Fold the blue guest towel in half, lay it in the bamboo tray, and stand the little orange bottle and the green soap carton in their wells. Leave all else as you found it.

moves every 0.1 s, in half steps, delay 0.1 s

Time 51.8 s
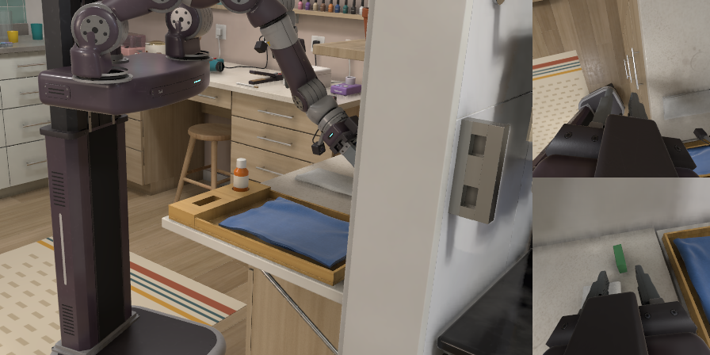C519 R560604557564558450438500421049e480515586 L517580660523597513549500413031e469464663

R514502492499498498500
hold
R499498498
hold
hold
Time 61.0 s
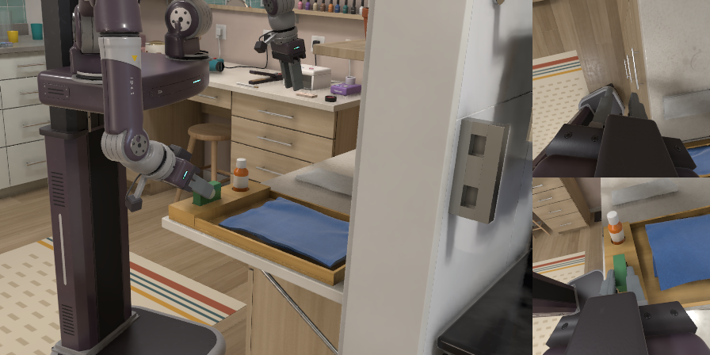C519 R468611538553558562576500435021e430511518 L517580660522597513549500413031e469465662

R498510501
R498510501
hold
R499498503
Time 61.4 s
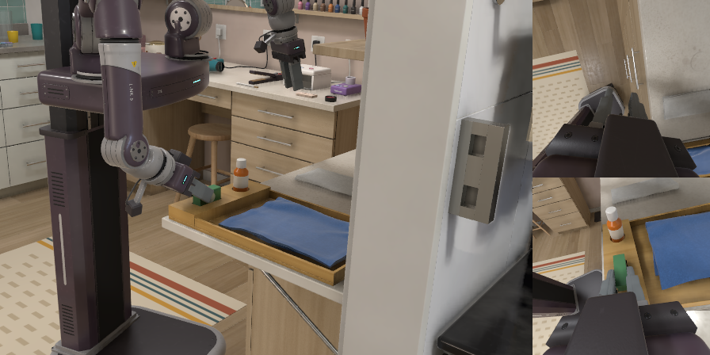C519 R468613538553557562576500435021e430513517 L517580660523597513549500413031e469464662

hold
hold
hold
hold
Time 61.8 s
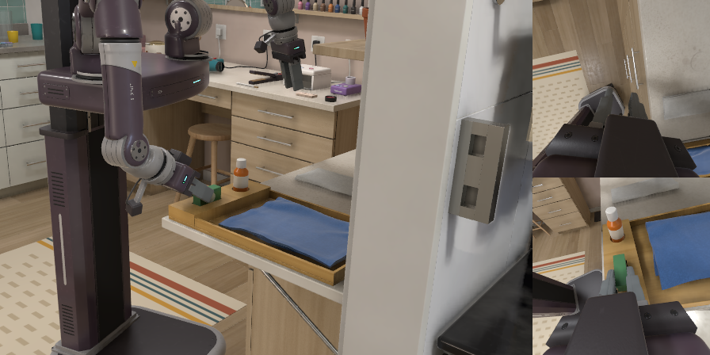C519 R468613538553557562576500435021e430513517 L517580660522597513549500413031e469465662

hold
R498498501500500500523
hold
hold
hold
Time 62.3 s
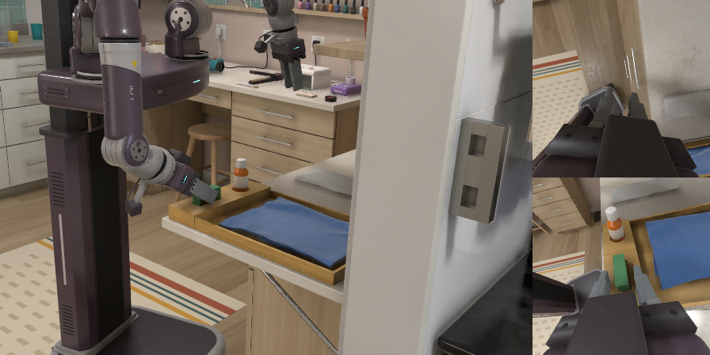C519 R468613538553557562576500435044e430513517 L517580660522597513549500413031e469465662

R493488497
R484470486
R479448478
R477430474
